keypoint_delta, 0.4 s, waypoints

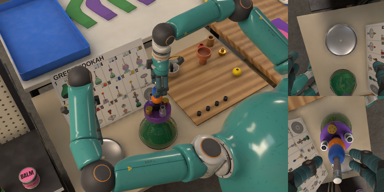R -3 924 824, -12 99 -3, 27 0 -96, 46, tips 0 -33 146, 12 31 147, -12 31 147. L -228 958 690, -1 100 0, -31 0 95, 126, tips 0 75 145, 12 -74 147, -12 -74 147. Base. Camera 1231, -4 76 65, 100 5 0

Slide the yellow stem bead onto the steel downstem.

R542482526503501507513501494t500496500i500505500m500505500 L500500500 B500500500
